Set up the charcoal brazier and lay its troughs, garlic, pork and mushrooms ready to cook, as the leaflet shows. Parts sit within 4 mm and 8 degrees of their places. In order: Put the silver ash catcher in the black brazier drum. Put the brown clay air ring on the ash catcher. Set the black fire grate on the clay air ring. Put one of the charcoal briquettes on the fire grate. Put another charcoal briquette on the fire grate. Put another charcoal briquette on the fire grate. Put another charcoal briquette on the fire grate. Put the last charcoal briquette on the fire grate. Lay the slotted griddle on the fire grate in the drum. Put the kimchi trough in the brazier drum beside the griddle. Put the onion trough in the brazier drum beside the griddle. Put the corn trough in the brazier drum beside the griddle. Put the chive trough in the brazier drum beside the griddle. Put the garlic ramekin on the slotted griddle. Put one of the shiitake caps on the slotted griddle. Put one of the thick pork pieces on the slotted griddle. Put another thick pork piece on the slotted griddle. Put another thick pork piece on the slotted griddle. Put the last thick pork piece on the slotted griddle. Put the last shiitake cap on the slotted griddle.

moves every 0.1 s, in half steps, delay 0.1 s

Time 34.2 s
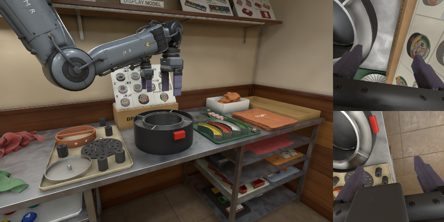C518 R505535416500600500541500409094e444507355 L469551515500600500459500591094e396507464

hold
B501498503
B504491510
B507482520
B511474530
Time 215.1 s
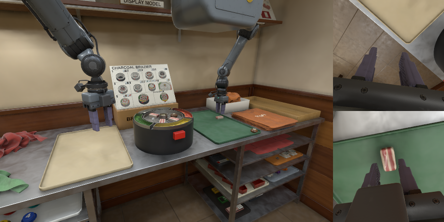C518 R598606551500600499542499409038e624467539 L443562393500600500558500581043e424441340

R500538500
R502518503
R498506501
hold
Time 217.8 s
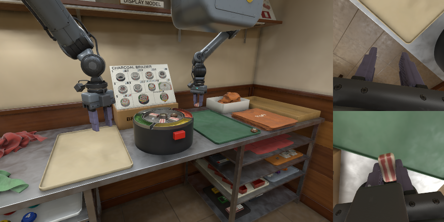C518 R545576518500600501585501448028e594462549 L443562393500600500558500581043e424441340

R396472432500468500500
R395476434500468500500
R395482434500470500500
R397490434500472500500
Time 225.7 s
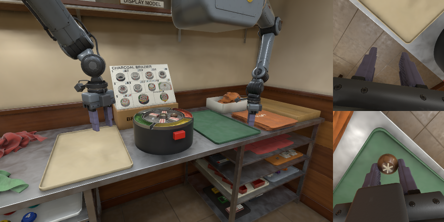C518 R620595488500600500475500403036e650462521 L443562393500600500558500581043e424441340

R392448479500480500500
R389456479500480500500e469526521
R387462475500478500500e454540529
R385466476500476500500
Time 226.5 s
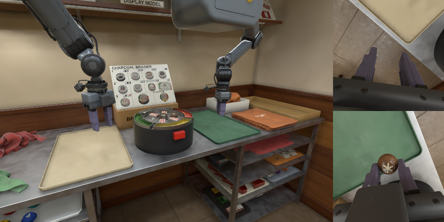C518 R573579479499600499507499400036e630478530 L443562393500600500558500581043e424441340

R383478478501474497500e321566515
R382478476501474497500e297524521
R383480478501474497500e290482521
R383482478501474497500e299454510
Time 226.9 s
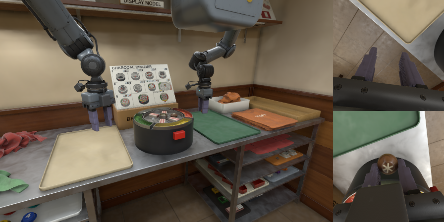C518 R543573473499600500530500405036e582488535 L443562393500600500558500581043e424441340

R383482478499474498500e315432495
R383484478500476500500e341430479
R383486478500476500500e372440464
R382490476500476500500e402462455
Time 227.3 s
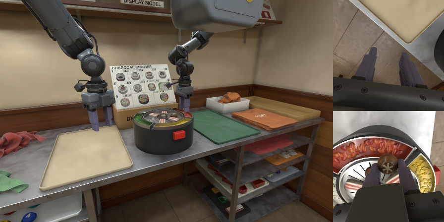C518 R517570468500600501548500412036e546474531 L443562393500600500558500581043e424441340

R381494477498478501500e422480449
R385502476498480501500
R391508477500482500500
R404520480500486500500
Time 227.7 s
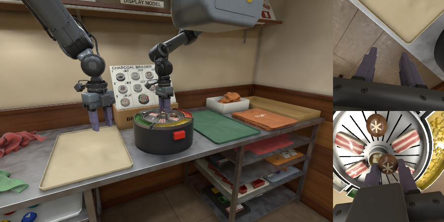C518 R492570464501600500561500421036e530471518 L443562393500600500558500581043e424441340

R422530485499490503500e469518446
R450538490499492503500e485526460
R472540495
R489534498500498500500
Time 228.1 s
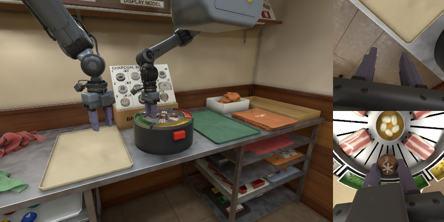C518 R480577461500600500566500425036e525474510 L443562393500600500558500581043e424441340

R498522501
R501512502
hold
hold
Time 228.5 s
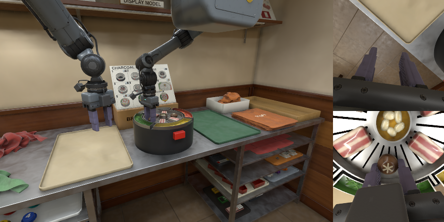C518 R479581461500600500566500425036e525477507 L443562393500600500558500581043e425441340

hold
R500500500500500500510
R500500500500500500509
hold
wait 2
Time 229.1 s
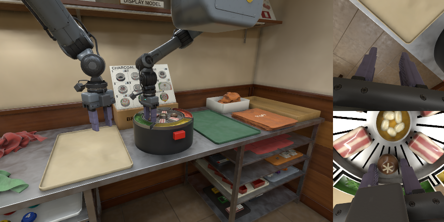C518 R479581461500600500566500425046e525477507 L443562393500600500558500581043e425441340

hold
R503480501
R507446503
R523426516500500500525
R548424532
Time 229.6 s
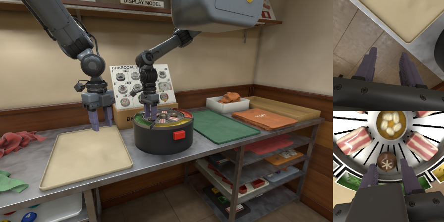C518 R480573461500600500566500425045e526472512 L443562393500600500558500581043e425441340

R573434547e535442577
R589450556e547442580
R596464560
R599476561
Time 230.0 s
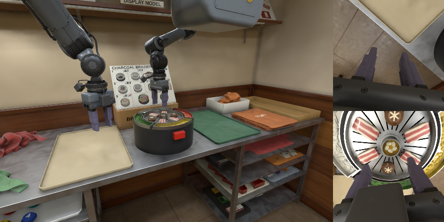C518 R494561470499600500566500425070e533463526 L443562393500600500558500581043e425441340

R599482561
R598488562
R599492561
R599494561
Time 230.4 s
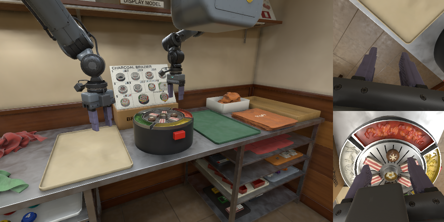C518 R516556484500600500566500425070e552458541 L443562393500600500558500581043e425441340

R596494560
R592494558e626484529
R584494552e623486518
R574494544
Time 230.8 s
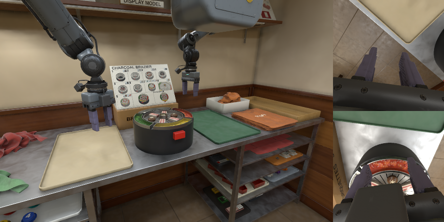C518 R539555499500600500566500425070e585453551 L443562393500600500558500581043e424441340

R560496539
R550496531
R536498521
R522498514
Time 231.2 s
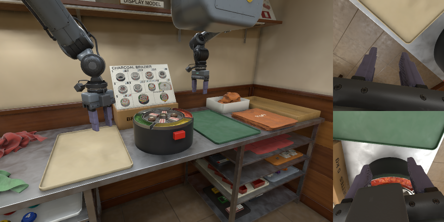C518 R552554507500600500566500425070e603450550 L443562393500600500558500581043e424441340

R513500508
hold
hold
hold
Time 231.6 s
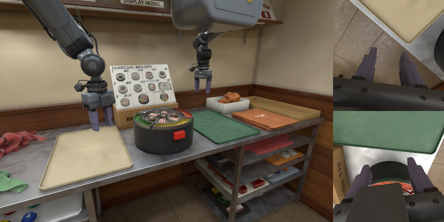C518 R555554508500600500566500425070e606450549 L443562393500600500558500581043e424441340

hold
hold
hold
hold
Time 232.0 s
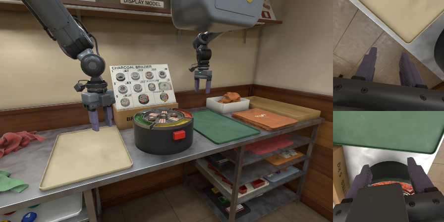C518 R555554508500600500566500425070e606450550 L443562393500600500558500581043e424441340

hold
hold
hold
hold
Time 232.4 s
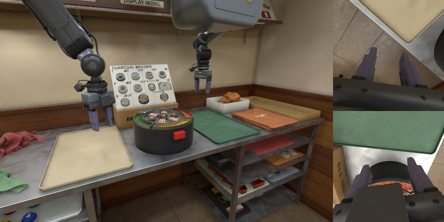C518 R555554508500600500566500425070e606450550 L443562393500600500558500581043e424441340

done
